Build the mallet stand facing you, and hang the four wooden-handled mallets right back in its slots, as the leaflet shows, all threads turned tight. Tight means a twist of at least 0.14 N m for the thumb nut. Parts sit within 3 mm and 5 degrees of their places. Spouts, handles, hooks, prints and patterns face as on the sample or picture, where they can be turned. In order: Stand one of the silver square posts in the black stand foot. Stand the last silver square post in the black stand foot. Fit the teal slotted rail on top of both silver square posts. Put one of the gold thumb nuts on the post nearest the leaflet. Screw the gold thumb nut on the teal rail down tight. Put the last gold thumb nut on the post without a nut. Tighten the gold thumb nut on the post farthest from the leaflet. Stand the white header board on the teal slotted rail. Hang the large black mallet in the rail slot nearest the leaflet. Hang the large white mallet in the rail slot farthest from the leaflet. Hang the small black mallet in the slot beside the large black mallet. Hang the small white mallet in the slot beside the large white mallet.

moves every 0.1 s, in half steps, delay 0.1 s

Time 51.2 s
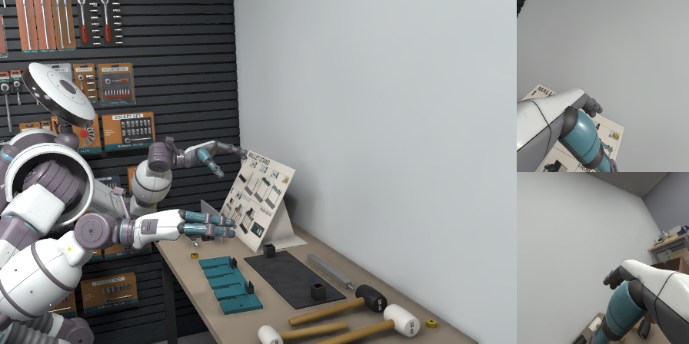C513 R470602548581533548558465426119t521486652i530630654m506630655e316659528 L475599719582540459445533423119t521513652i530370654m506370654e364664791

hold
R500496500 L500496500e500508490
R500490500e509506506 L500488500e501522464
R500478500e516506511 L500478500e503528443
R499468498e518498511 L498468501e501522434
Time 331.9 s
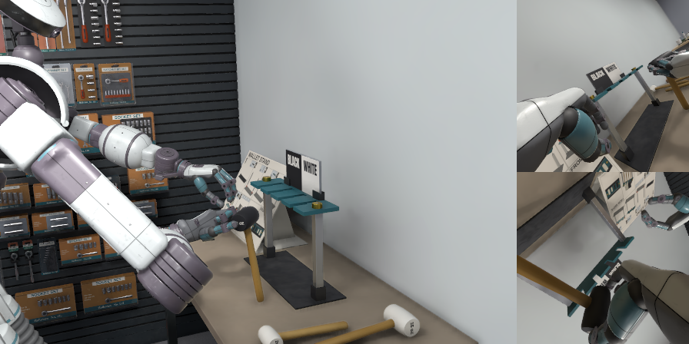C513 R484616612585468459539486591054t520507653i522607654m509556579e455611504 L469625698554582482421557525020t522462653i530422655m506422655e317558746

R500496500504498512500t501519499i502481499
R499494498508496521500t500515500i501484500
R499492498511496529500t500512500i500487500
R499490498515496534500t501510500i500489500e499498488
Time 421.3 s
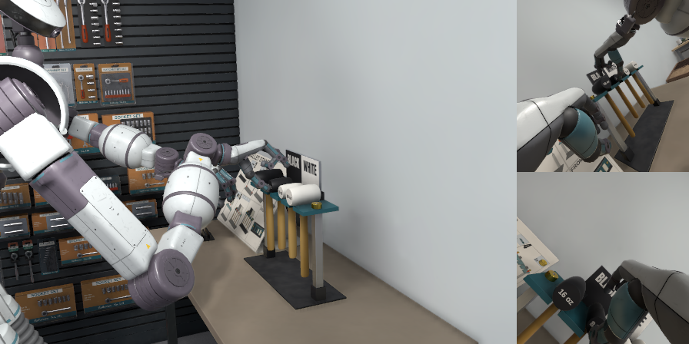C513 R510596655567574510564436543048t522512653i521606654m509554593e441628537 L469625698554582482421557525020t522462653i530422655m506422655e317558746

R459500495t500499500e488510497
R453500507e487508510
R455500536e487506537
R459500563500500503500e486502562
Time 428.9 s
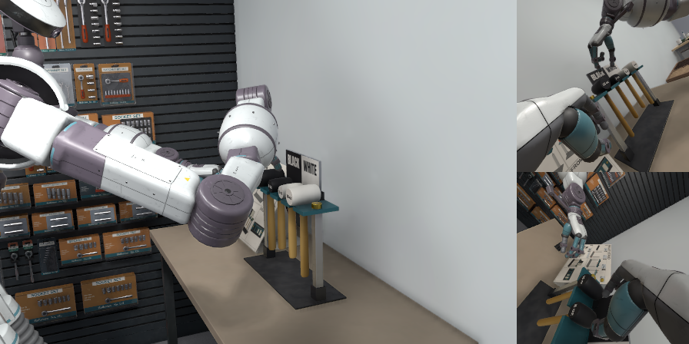C513 R512584653541590517475493597031t521522653i522594654m509554593e479580519 L469625698554582482421557525020t522462653i530422655m506422655e317558747

R516508505487478502500
R511516504491484502500
R507526502
R504526499
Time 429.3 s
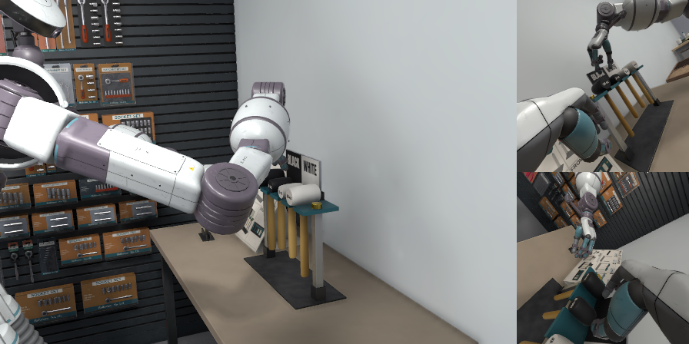C513 R514587654538591515464499593031t521522653i522594654m509554593e481577522 L469625698554582482421557525020t522462653i530422655m506422655e317558747

R502522499
R502514499
hold
hold
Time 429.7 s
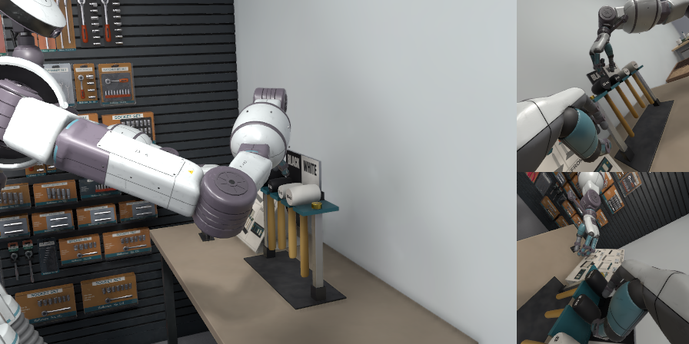C513 R514591654538591515464499593031t521522653i522594654m509554593e480579521 L469625698554582482421557525020t522462653i530422655m506422655e317558747

hold
R500500500
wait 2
R500504500498500501500
R500508500
R497518500
R497528500
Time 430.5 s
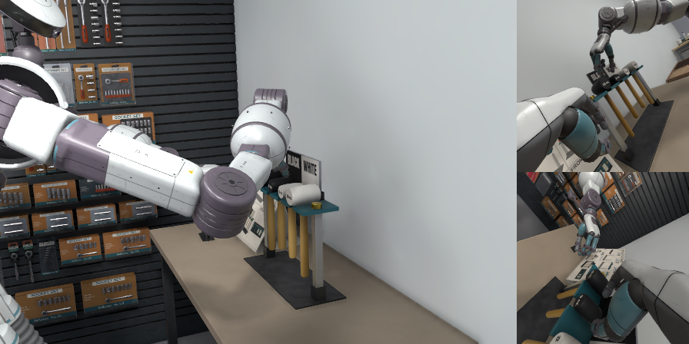C513 R514591654538591515465500594031t521522653i522594654m509554593e480579522 L469625698554582482421557525020t522462653i530422655m506422655e317558747

R499536498
R499536498
R500532500
R500524500
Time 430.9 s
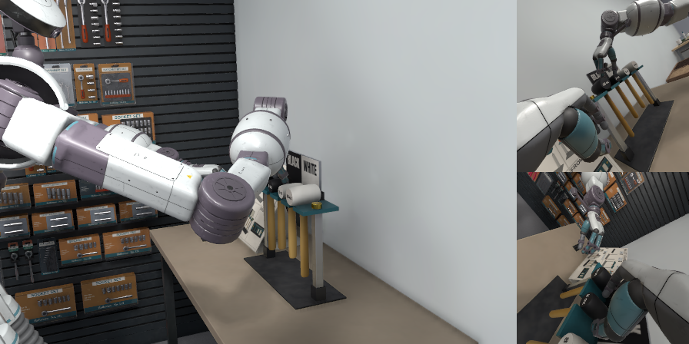C513 R514598654538592515465500594031t521522653i522594654m509554593e478583520 L469625698554582482421557525020t522462653i530422655m506422655e317558747

R500514500499498498500
R500508500
R500504500500500500500
hold
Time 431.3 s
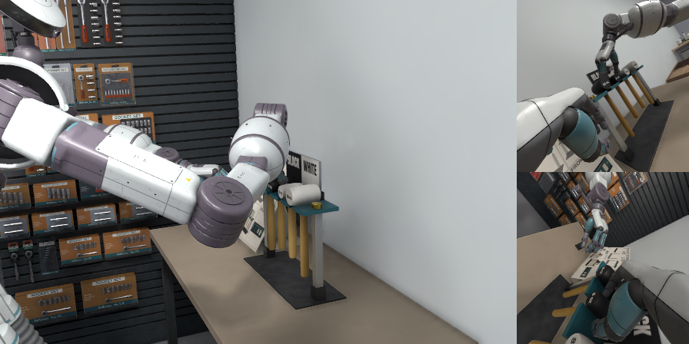C513 R514601654538591514464500593031t521522653i522594654m509554593e478584520 L469625698554582482421557525020t522462653i530422655m506422655e317558747

hold
Rt500502500
Rt500505500i500496501
Rt500505500
Rt500505500i500496500
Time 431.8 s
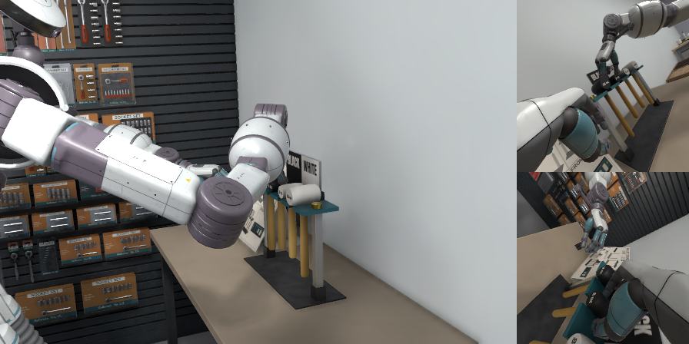C513 R514601654538591515464500593028t522525653i522592655m509554593e478584520 L469625698554582482421557525020t522462653i530422655m506422655e317558747

Rt500504500i501494500
Rt500499500i501494500
Ri500498500
Rt500507499i500494499m500500499
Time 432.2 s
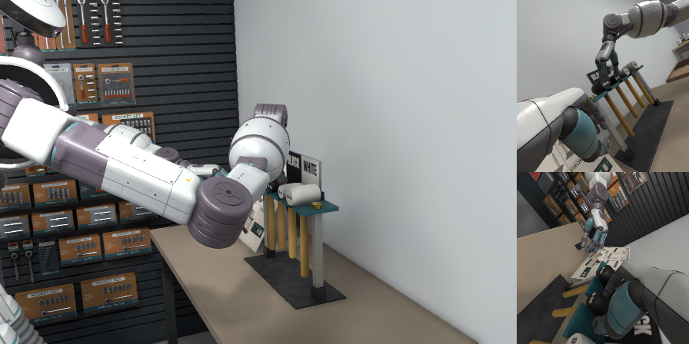C513 R514601654538591515464500593024t521526653i522588655m509554593e478584520 L469625698554582482421557525020t522462653i530422655m506422655e317558747

Rt501515497i502487497m500499496
Rt502520496i503482495
Ri503482495m500500496
Rt501519496i502481495m500500496
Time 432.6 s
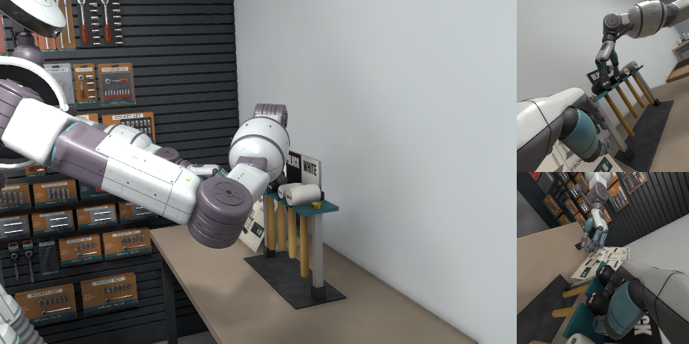C513 R514601654538591515464500593020t522529653i523586654m509553589e478584520 L469625698554582482421557525020t522462653i530422655m506422655e317558747

Rm500500496
Rm500500496
Rm500500496
hold
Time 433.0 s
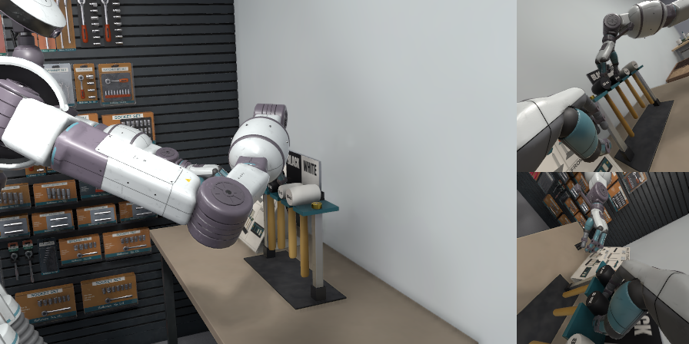C513 R514601654538591514464500593021t522529653i522586654m509554584e478584520 L469625698554582482421557525020t522462653i530422655m506422655e317558747

R499498498m500500496
R497494500497500500500
R496492498
Rm500501498
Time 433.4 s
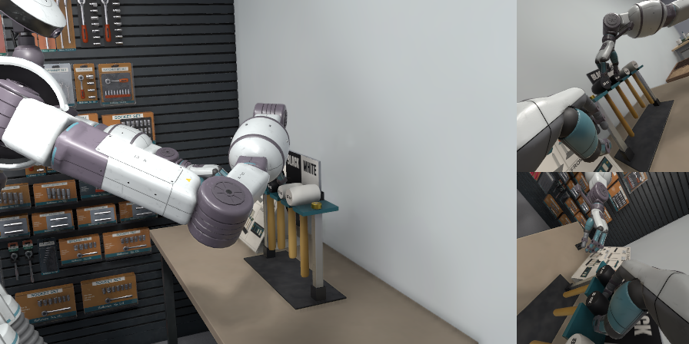C513 R514601654538592513464501593021t522529653i522586654m509554580e478583521 L469625698554582482421557525020t522462653i530422655m506422655e317558747

hold
R500494500
hold
hold
hold
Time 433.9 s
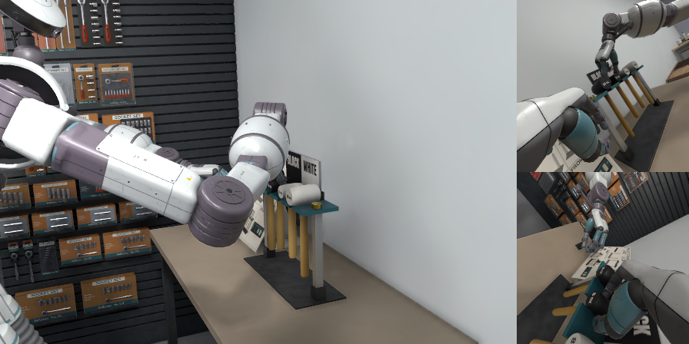C513 R514601654538592513464501593021t522529653i522586654m509555579e478583521 L469625698554582482421557525020t522462653i530422655m506422655e317558747

R497494500499500498500
R496494501
R496496501499502498500
R497502500
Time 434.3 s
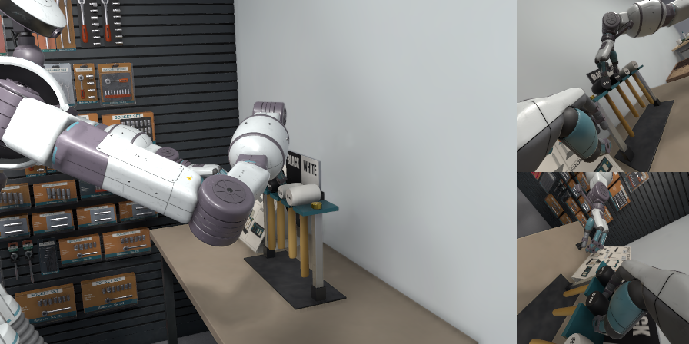C513 R514600654539591513464502593021t522529653i522586654m509555579e478583521 L469625698554582482421557525020t522462653i530422655m506422655e317558747

hold
hold
hold
R499500498
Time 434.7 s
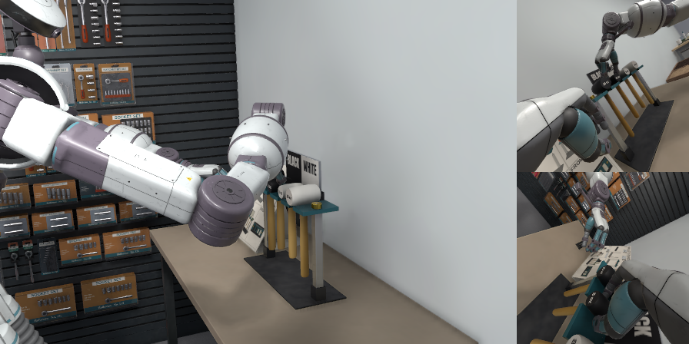C513 R514601654539591512465502594021t522529653i522586654m509555579e478583521 L469625698554582482421557525020t522462653i530422655m506422655e317558747

hold
hold
R500498500
R500500500
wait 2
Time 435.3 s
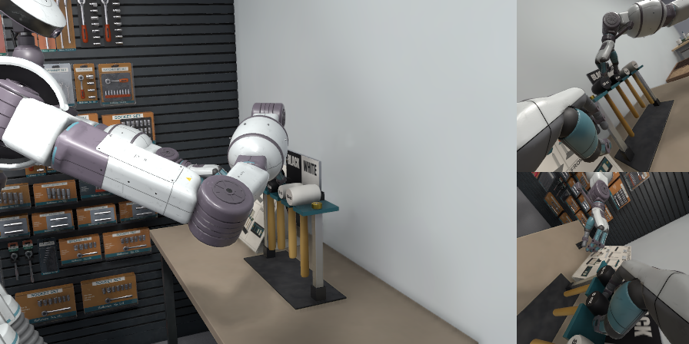C513 R513601654539591512465502594021t521529653i522586654m509555579e478583521 L469625698554582482421557525020t522462653i530422655m506422655e317558747

hold
Ri503482496m500501500
Rt500509498i501492498
Rt500499500i499500500m500499500
Ri500501500m500499500
Rt500499500
Ri500501500
Rt500499500
Rt500494500i499505500m500500502
Ri499506500m500499507
Rt500496500i499504500m500501509
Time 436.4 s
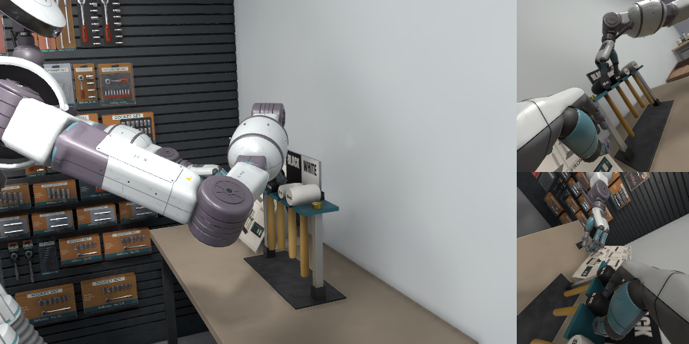C513 R513601654539591512465502594028t521524653i522591655m509554580e478583521 L469625698554582482421557525020t522462653i530422655m506422655e317558747

Ri500501500m500500508
Rt500501500m500500507
hold
Rm500500503
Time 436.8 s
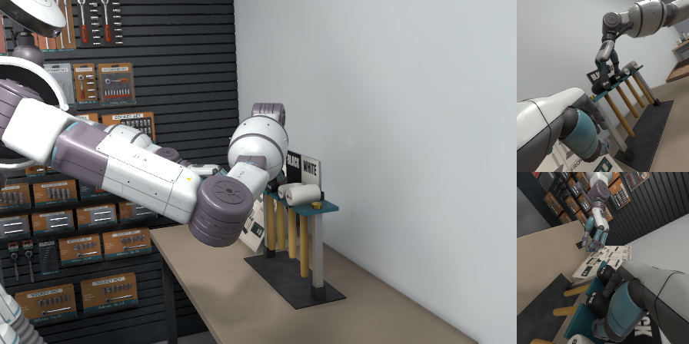C513 R513601654539591512465502594031t521522653i522593655m509554590e478583521 L469625698554582482421557525020t522462653i530422655m506422655e317558747

hold
Rm500501501
R500498500 L498500501t500502500i500498499m500498500
R500492500 L491500502t500506500i500495499m500495500
R498484501 L482502503t500509500i500491500m500492500
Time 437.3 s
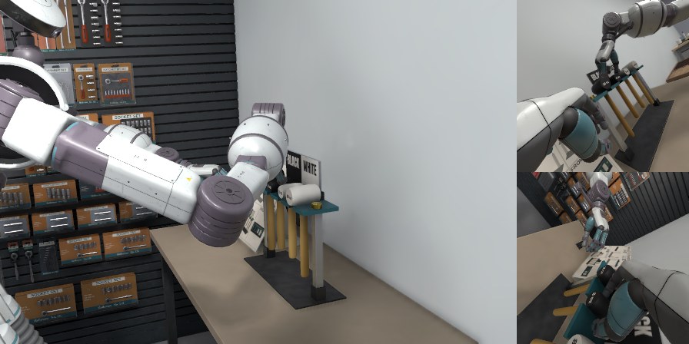C513 R513601654539591512465502594031t521523653i522593655m509555593e478583521 L468625698554582482421557525023t521464653i530420654m506420655e317558746

R498476501 L471504504t500511500i500489500m500490500
R500474500 L465506506t500511500i500489500m500489500
R502474499 L460506507t500511500i500489500m500488500
R500478497 L463506507t500512500i500489500m500488500
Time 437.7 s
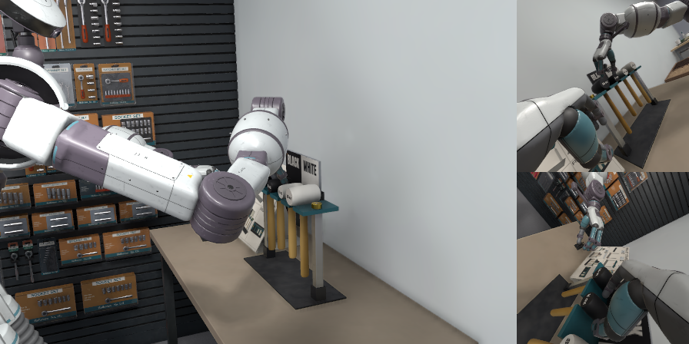C513 R513596654539591512465502594031t521523653i522593655m509555593e479581521 L462626699554582482421557525049t521477653i530407654m506407655e309559745

R500480493501500502500 L464508509t500512500i500489500m500489500
R500482490 L466506508t500512500i500489500m500489500
R500482487501500502500 L466506508t500512500i500488500m500489500
R499482488502502503500 L466506508t500510500i500490500m500491500
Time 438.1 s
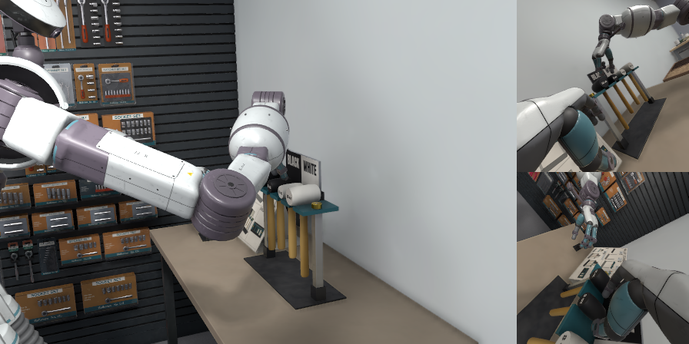C513 R513593652538591513465501594031t521523653i522593655m509555593e480580521 L455627701554582482421557525074t521489653i530395654m506394655e303561743

R500482483505502504500t500496500i500504500 L464508509m500494500
R498484474506502505500t500493500i500507500 L464508512
R498486464506504505500t500490500i500510500 L462508513
R499486461508504507500t501489500i500511500 L460506513
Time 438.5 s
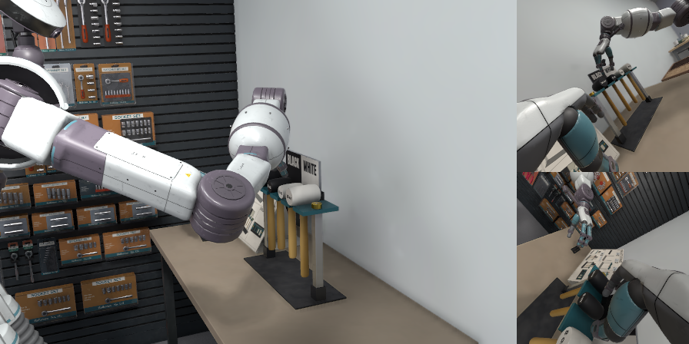C513 R513589647536592516467497594040t521517653i522600655m509555593e479580515 L447629703554582482422557525090t521497653i530387654m506387655e293563739

R499486456509504508500t501488500i500511500 L458506514
R500486433514506512500t500488500i500511500 L455506516
R502486409517508517500t500488500i500511500 L453508520
R507490388520510520500t500488500i500511500 L460504517
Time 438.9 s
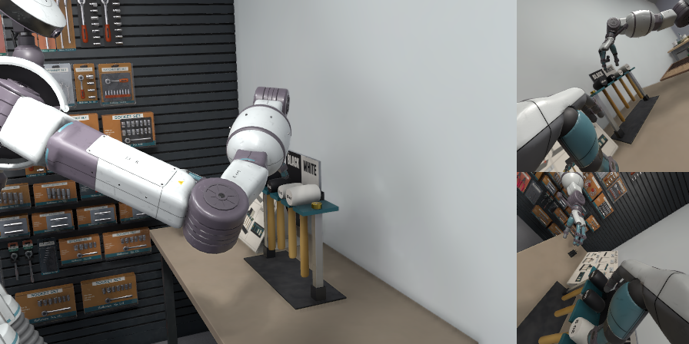C513 R512586635529593523472485595062t521502653i521614655m509555593e474583501 L438630707554582481422557524090t521497653i530387654m506387655e282565734

R515490382523510521500t500490500i500509500 L474500512
R525494382523512521500 L488500507
R533496386524512522500t500498500e444504394
R541496390522512523500
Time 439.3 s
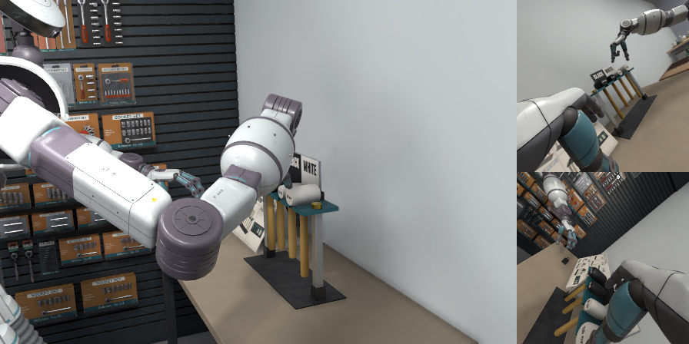C513 R516584612519591536482467593076t521492653i521623655m509555593e464585479 L434630708554582481422557525090t521497653i530387654m506387655e278566732

R549496391522512523500
R558492397524512522500
R565490402523512521500
R565488417520512520500
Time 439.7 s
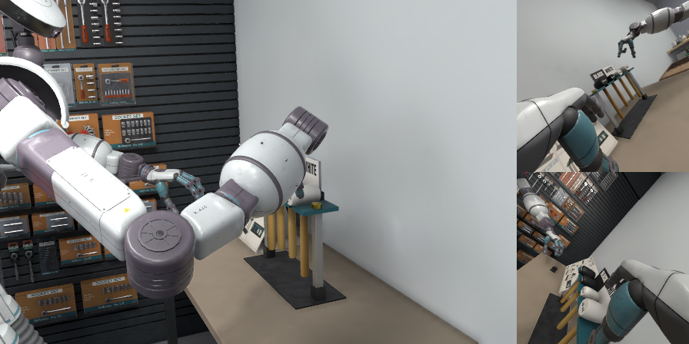C513 R526582592509586550495451587076t521493653i521623655m509555593e454586466 L434630708554582481422557525090t521497653i530387654m506387655e278565732

R559488432516512518500
R545492454511508512500
R529494471508504507500e496496495
R513498488e499496496
